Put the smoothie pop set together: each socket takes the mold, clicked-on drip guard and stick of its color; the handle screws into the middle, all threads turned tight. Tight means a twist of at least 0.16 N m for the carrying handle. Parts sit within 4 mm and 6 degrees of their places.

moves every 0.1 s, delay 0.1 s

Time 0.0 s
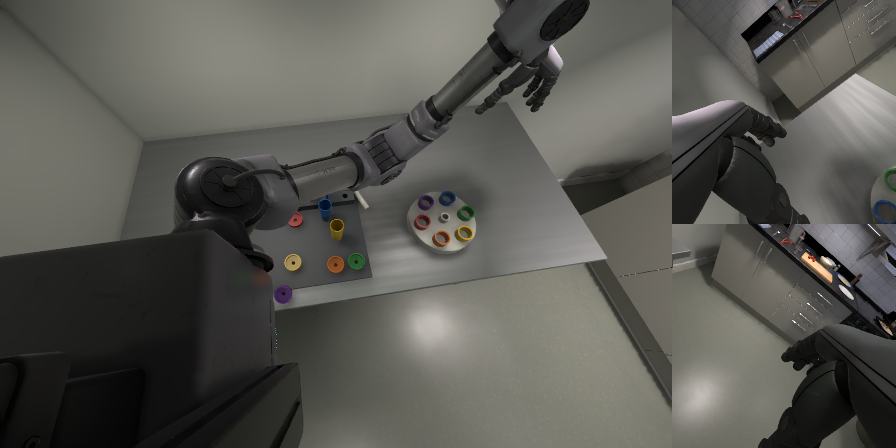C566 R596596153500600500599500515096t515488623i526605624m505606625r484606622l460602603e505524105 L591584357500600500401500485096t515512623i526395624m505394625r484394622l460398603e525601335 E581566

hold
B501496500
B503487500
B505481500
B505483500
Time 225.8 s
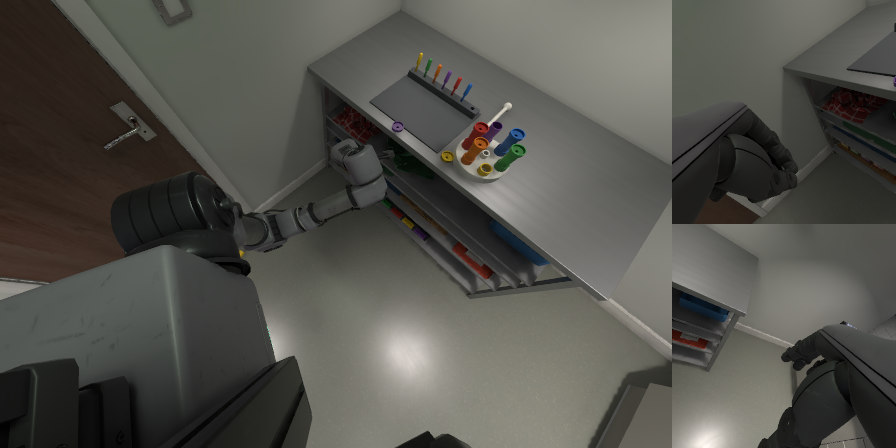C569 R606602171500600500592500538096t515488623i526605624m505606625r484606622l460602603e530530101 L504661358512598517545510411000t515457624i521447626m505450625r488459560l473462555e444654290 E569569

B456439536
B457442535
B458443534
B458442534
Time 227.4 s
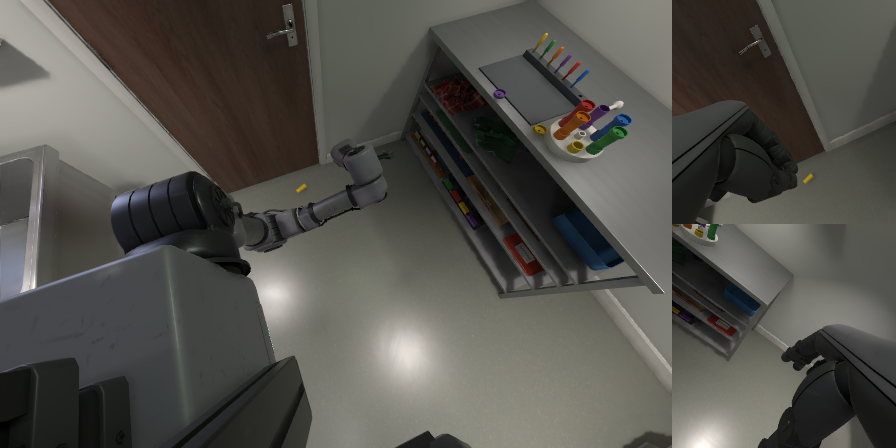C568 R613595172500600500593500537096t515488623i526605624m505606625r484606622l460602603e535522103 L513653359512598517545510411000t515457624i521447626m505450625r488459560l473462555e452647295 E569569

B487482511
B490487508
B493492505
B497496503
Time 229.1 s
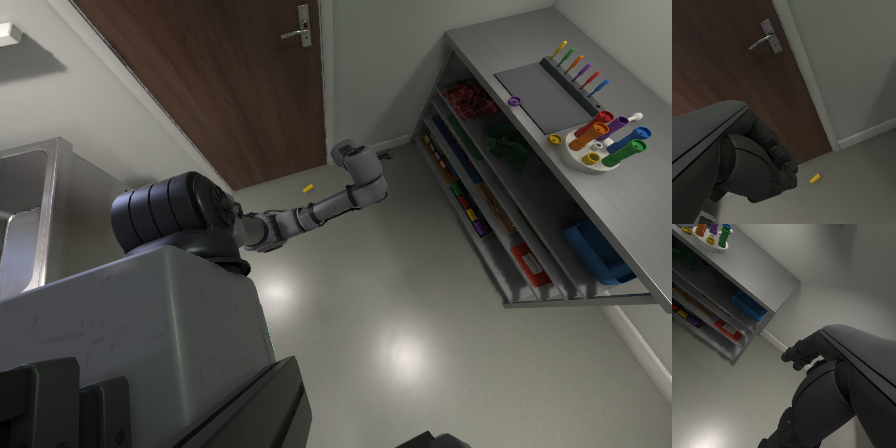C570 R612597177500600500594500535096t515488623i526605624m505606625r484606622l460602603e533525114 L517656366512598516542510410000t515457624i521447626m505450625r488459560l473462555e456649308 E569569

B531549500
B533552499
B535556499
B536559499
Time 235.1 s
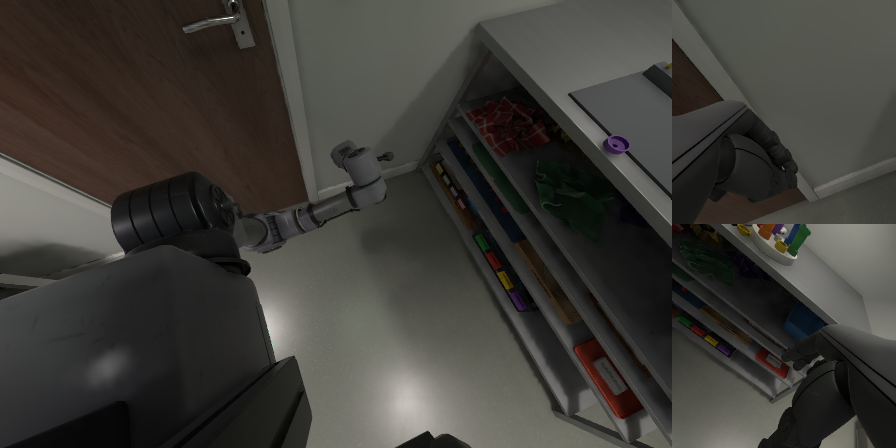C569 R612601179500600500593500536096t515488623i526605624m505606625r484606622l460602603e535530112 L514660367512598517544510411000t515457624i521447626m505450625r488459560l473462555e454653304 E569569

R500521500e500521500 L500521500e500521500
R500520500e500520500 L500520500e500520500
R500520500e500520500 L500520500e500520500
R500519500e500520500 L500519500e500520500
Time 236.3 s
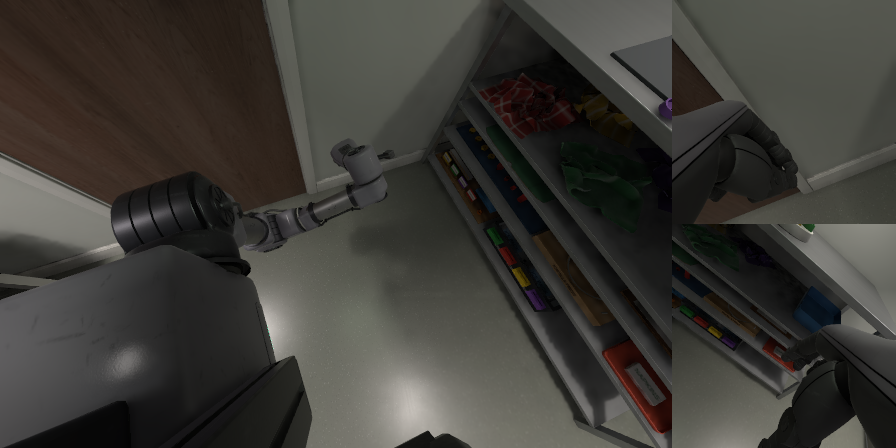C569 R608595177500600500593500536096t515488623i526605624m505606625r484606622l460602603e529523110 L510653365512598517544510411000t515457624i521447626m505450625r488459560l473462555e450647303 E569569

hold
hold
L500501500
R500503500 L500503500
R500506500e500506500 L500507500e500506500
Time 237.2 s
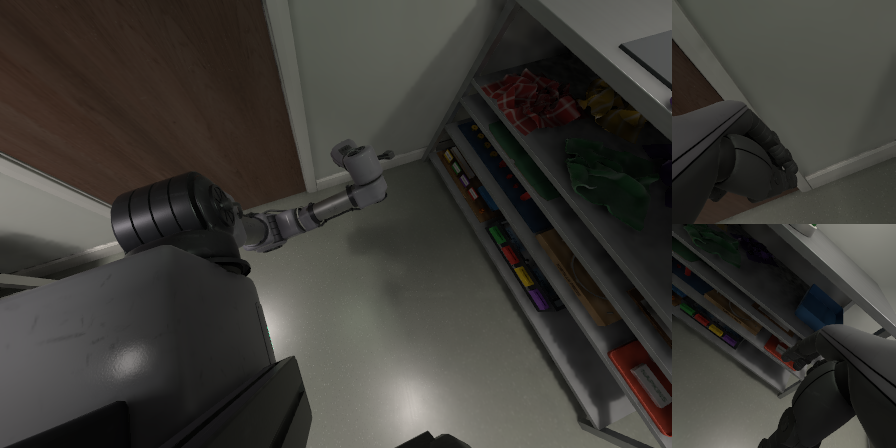C569 R610600175500600500593500536096t515488623i526605624m505606625r484606622l460602603e531529109 L513659364512598517543510410000t515457624i521447626m505450625r488459560l473462555e452653302 E569569

R500526500e502525498 L500526500e498521498
R500523500e501523499 L500524500e499521499
R500522500e500522499 L500522500e499521499
R500521500e500521500 L500520500e500521500
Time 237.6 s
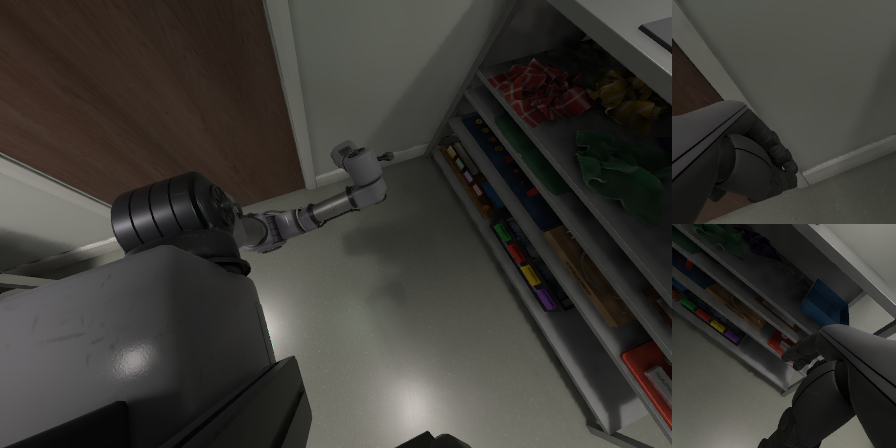C569 R613603172500600500593500537096t515488623i526605624m505606625r484606622l460602603e535532105 L514662360512598517544510411000t515457624i521447626m505450625r488459560l473462555e454655297 E569569

R500520500e500520500 L500520500e500520500
R500518500e500519500 L500519500e500520500
R500520500e500521500 L500521500e500520500
R500520500e500520500 L500520500e500520500
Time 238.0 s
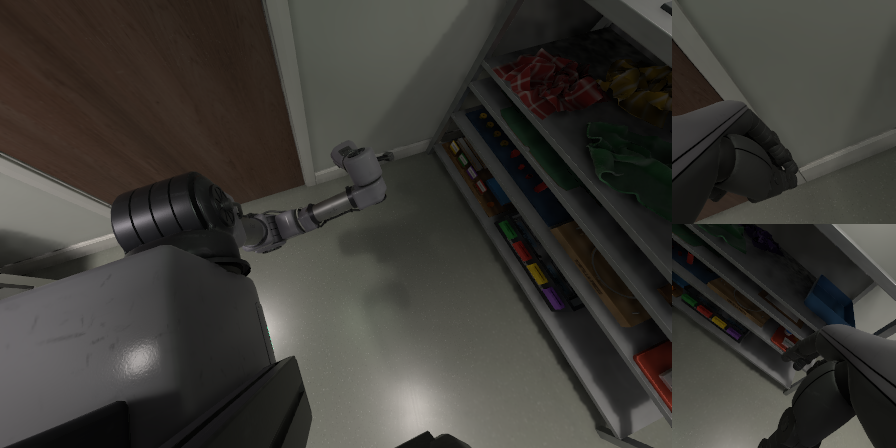C569 R614600170500600500593500536096t515488623i526605624m505606625r484606622l460602603e535529103 L517659359512598517543510410000t515457624i521447626m505450625r488459560l473462555e456652296 E569569

R500521500e500521500 L500521500e500521500
R500521500e500521500 L500521500e500521500
R500522500e500521500 L500521500e500521500
R500522500e500522500 L500521500e500521500
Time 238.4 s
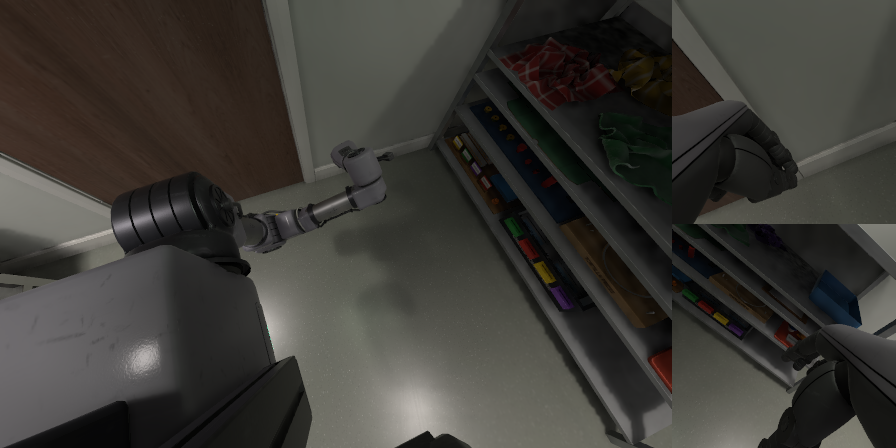C569 R613602176500600500593500537096t515488623i526605624m505606625r484606622l460602603e536531109 L514661364512598517544510411000t515457624i521447626m505450625r488459560l473462555e454654301 E569569

R500521500e500521500 L500521500e500521500
R500520500e500520500 L500520500e500520500
R500519500e500520500 L500520500e500520500
R500519500e500520500 L500520500e500520500
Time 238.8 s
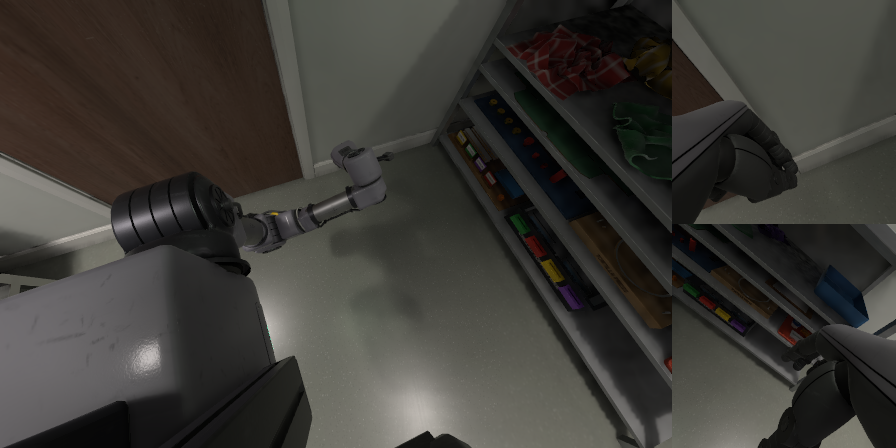C569 R609599177500600500593500537096t515488623i526605624m505606625r484606622l460602603e532527109 L511657364512598517544510411000t515457624i521447626m505450625r488459560l473462555e450650301 E569569

R500520500e500520500 L500520500e500521500
R500521500e500520500 L500520500e500521500
R500520500e500520500 L500520500e500521500
R500518500e499519501 L500518500e501521501
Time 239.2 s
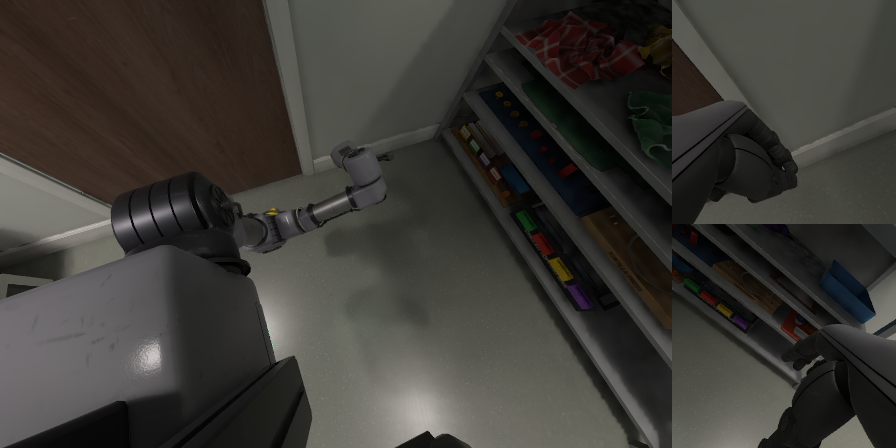C569 R610602174500600500593500536096t515488623i526605624m505606625r484606622l460602603e532531107 L512661362512598517544510411000t515457624i521447626m505450625r488459560l473462555e451654300 E569569

R500514500e497515502 L500514500e502520502
R500508500e498509501 L500508500e502512502
hold
R500501500
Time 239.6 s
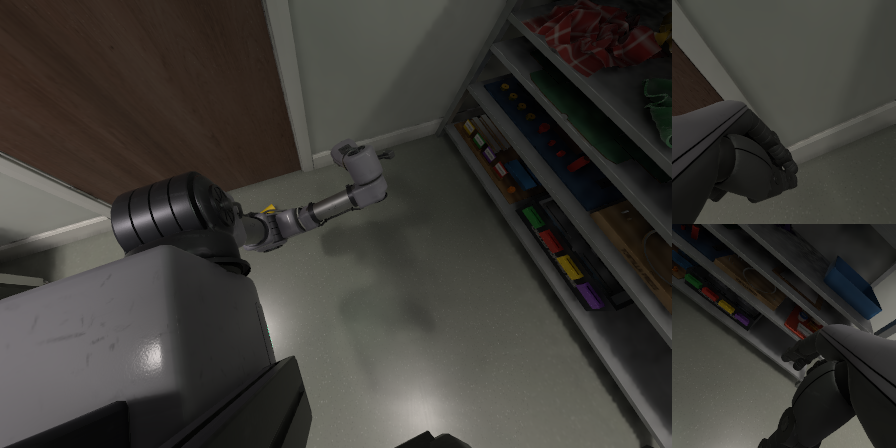C568 R612598177500600500593500536096t515488623i526605624m505606625r484606622l460602603e533526110 L514656365512598517544510411000t515457624i521447626m505450625r488459560l473462555e454650303 E569569

hold
hold
L500501500
L499502500i500502499
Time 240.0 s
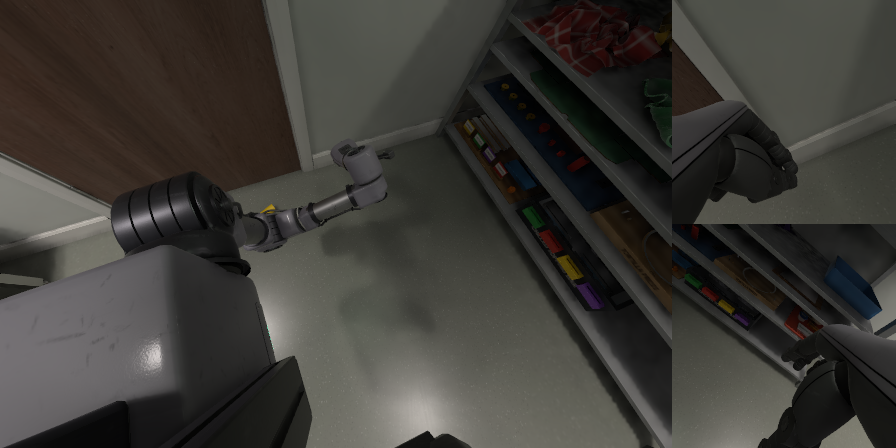C569 R612596175500600500593500537096t515488623i526605624m505606625r484606622l460602603e534524108 L514655362512598517544510411000t515457624i521447626m505450625r488459560l473462555e454648300 E569569

L493506500499500501500t500504500i500495500m500494501r500500502l500500501
L484513501498499502500t500519501i502481501m500482501r500501504l500500503
L473522501497498504500t500529501i502479501m500471501r500501505l500501504
L465529501495498506500t500526500i502478500m500476500
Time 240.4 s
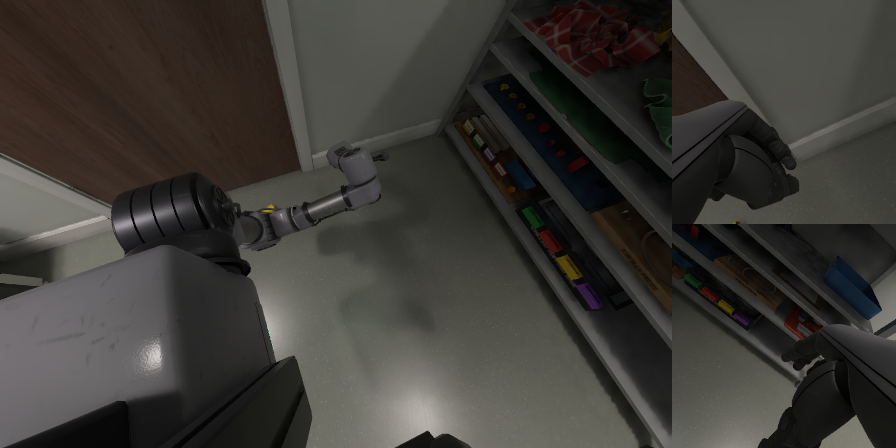C569 R612596175500600500593500537096t515488623i526605624m505606625r484606622l460602603e534524108 L507661362509599514545509411026t515473625i522431627m505433626r489460564l473462558e446648302 E569569

L461533501494497507500t500515499i501487499m500486499r500500502
L461534502494497508500
L461535502493497509500
L460535502492496509500
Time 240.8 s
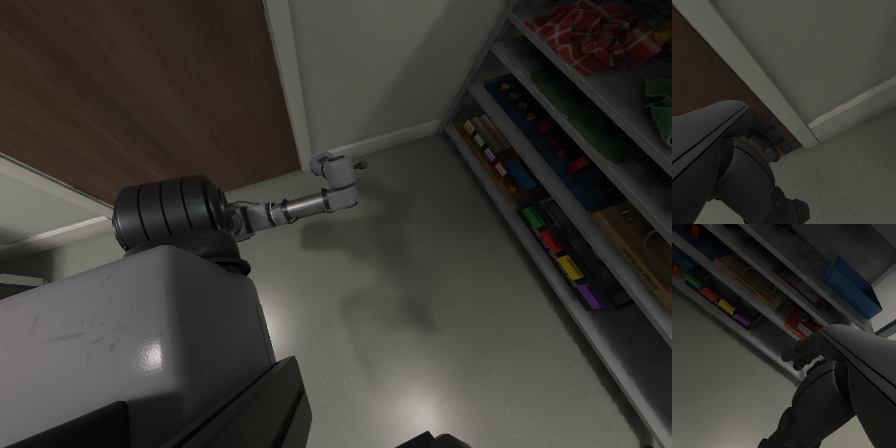C569 R612596175500600500593500537096t515488623i526605624m505606625r484606622l460602603e534524108 L490676363496600505548506412053t515487624i524419626m505419625r489460566l473463559e429643306 E569569

L460535502492496509500
L460535502492496510500
L460535502492496510500
L460535502492496510500
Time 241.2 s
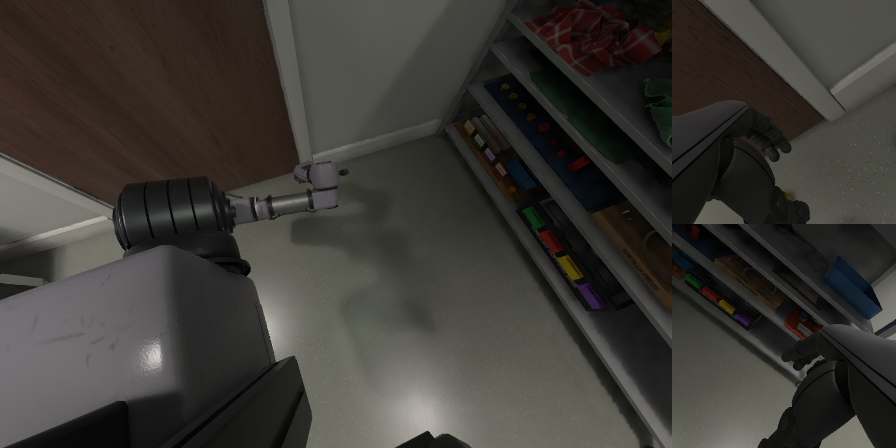C569 R612596175500600500593500537096t515488623i526605624m505606625r484606622l460602603e534524108 L472691363482598492553502415054t515488624i524418626m505419625r489460566l473463559e419638309 E569569

L461535502493496510500
L461535502493496509500
L461535501492496509500
L460535502493497509500
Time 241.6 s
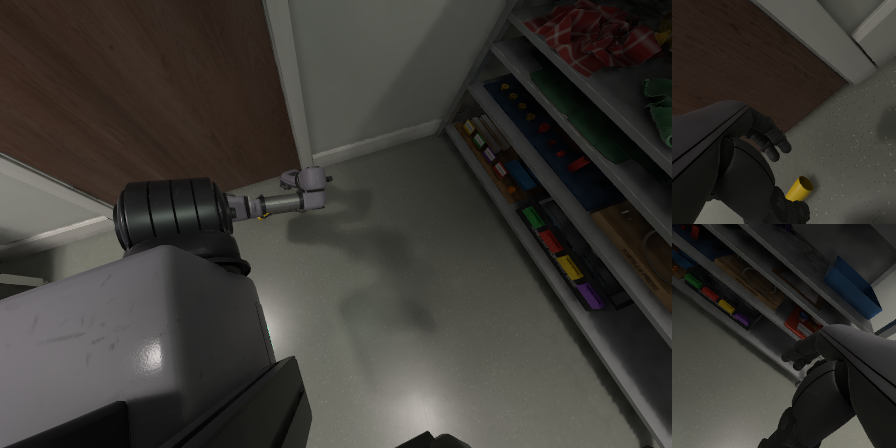C569 R612596175500600500593500537096t515488623i526605624m505606625r484606622l460602603e534524108 L454706363470593479558501418054t515488624i524418626m505419625r489460566l473463559e417636310 E569569

L460535502493497509500
L461535501494497508500
L462534501495497507500
L465531501496498506500
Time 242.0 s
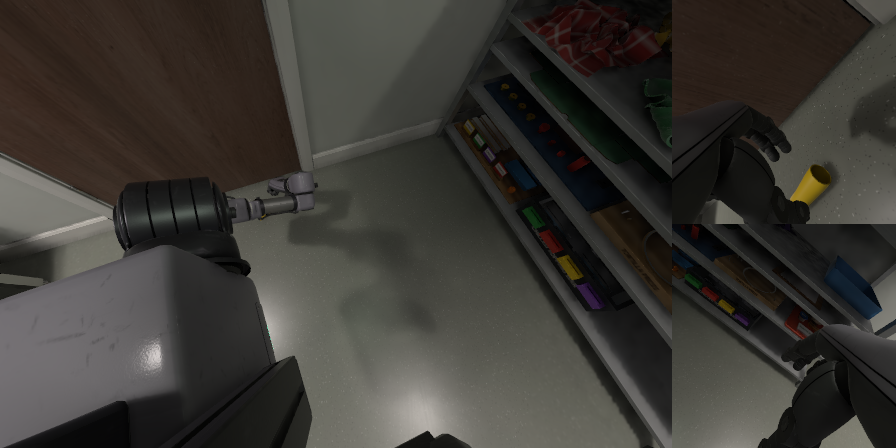C569 R612596175500600500593500537096t515488623i526605624m505606625r484606622l460602603e534524108 L436721363460586469561500421054t515488624i524418626m505419625r489460566l473463559e419638308 E569569

L476525501497499504500
L487518501498499502500
L496509500
L499503500
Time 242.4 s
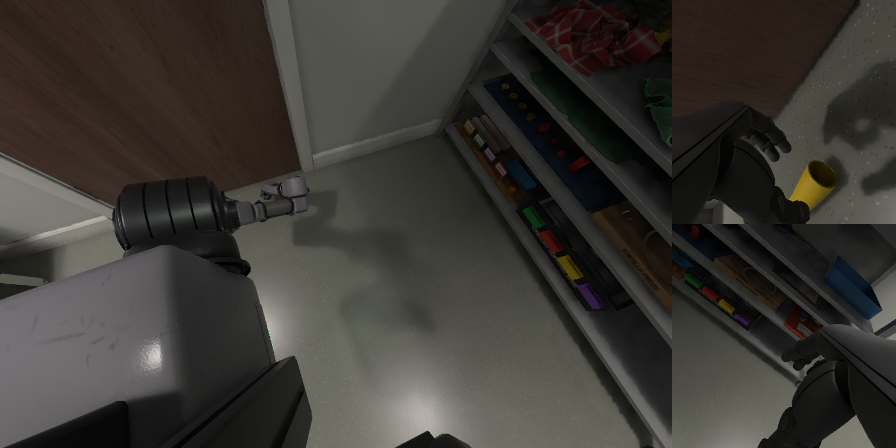C569 R612596175500600500593500537096t515488623i526605624m505606625r484606622l460602603e534524108 L429729364457583465563499422054t515488624i524418626m505419625r489460566l473463559e424640308 E569569

hold
hold
hold
hold
L501500501
